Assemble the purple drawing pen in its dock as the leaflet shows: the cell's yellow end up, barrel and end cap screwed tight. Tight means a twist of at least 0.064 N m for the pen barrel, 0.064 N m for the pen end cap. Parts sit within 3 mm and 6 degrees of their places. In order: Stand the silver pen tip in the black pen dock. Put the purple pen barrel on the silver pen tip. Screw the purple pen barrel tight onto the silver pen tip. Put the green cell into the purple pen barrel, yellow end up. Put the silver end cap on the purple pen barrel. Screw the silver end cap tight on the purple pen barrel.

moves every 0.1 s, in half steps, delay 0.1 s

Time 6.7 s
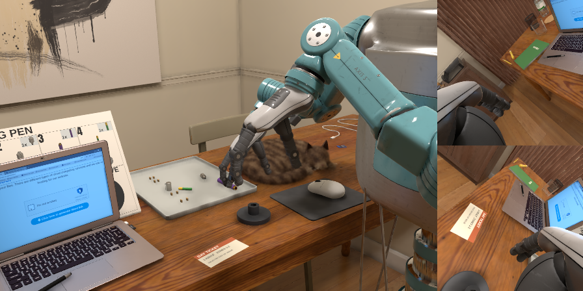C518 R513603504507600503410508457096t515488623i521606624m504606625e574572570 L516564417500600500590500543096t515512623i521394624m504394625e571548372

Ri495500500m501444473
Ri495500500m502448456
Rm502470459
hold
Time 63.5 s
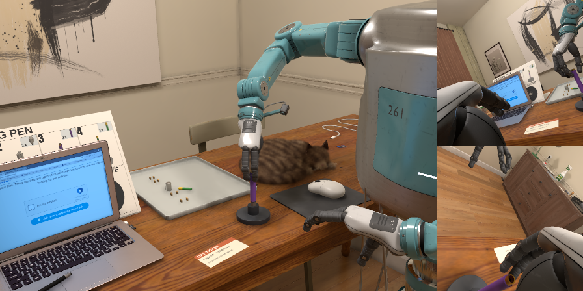C518 R516600504500600500478500402026t515526624i524567625m506567625e553525584 L549604424460574554578558478096t515512623i521394624m504394625e641569347

R498500501500414500500
R498498499500402500500
R499498496500396500500
R499500498500392500500e413490438
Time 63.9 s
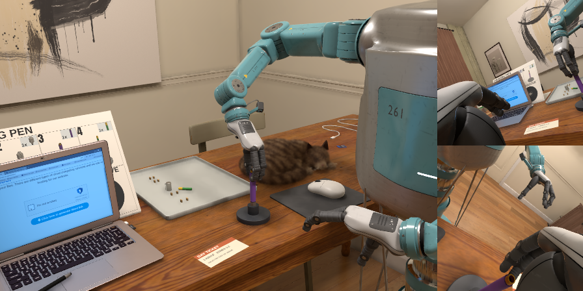C518 R515600504500600500541500409026t515526624i524567625m506568625e542524579 L548604424460574554578558478096t515512623i521394624m504394625e641569348

R499500498500392500500
R498500499500392500500
R500502500500390500500
R500500500502390499500e441492424
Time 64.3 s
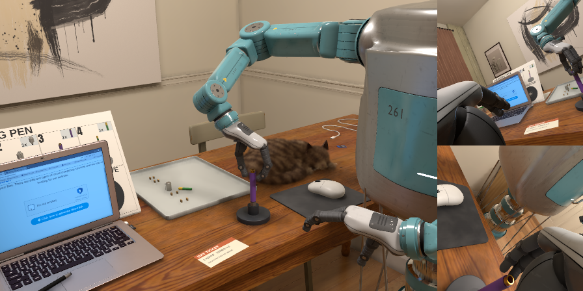C518 R515600503500600499594500465026t515526624i524567625m506568625e525523565 L548604424460574554578558478096t515512623i521394624m504394625e641569347

R499500498502392501500
R499500498501392502500
R500502500500390500500e467492438
R500500500502390499500
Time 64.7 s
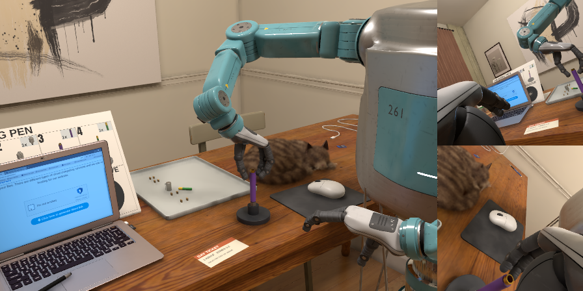C518 R515600503500600499590500544026t515526624i524567625m506568625e514522550 L548604424460574554578558478096t515512623i521394624m504394625e641569348

R500500500502392501500
R502500499501394502500e484486463
R502500499500394500500
R500500500500398500500t500505500i500496500m500495500
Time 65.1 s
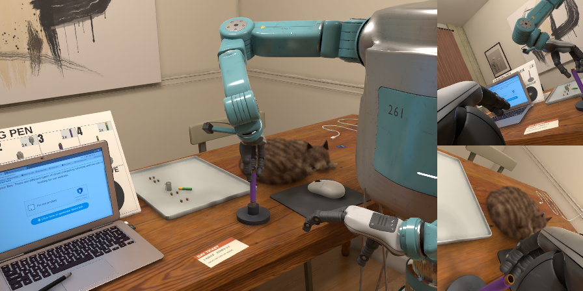C518 R516600503500600500531500595026t515526624i524567625m506568625e510520540 L549604424460574554578558478096t515512623i521394624m504394625e641569348

R500500500500416500500
R502500499500440500500t500505500i500496500m500495500
R502500499500470500500t500504500i500496500m500495500
Rt500504500i500496500m500495500
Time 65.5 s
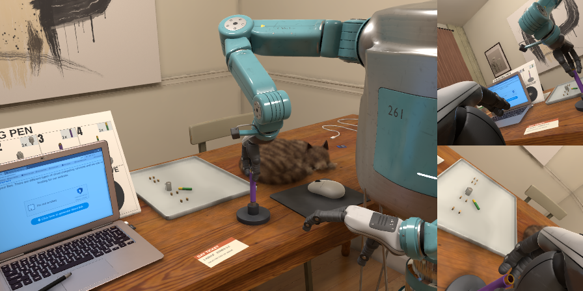C518 R516600503500600500476500597017t515531624i524563625m506562625e509518538 L549604424460574554578558478096t515512623i521394624m504394625e641569347

Rt500504500i500496500m500495500
Rt500504500i500495500m500495500
Rt500504500i500495500m500495500
R500502500500510500500t500499500i500495500m500499500
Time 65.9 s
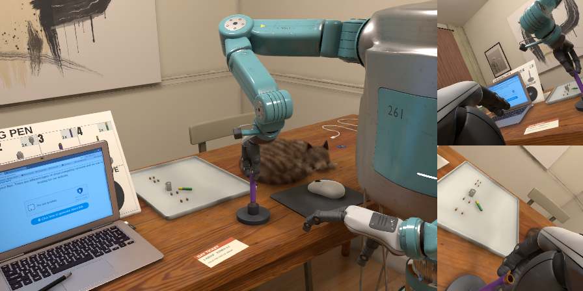C518 R516600503500600500476500597008t515535625i524559626m506557626e509518538 L548604424460574554578558478096t515512623i521394624m504394625e641569347

R498502501500534500500t500505498i499499499m500498498e499498496
R498502501500562500500t501511496i498497498m500496497
R498500499500588500500t502517495i498496498m500494497
R500500500500602500500t502515495
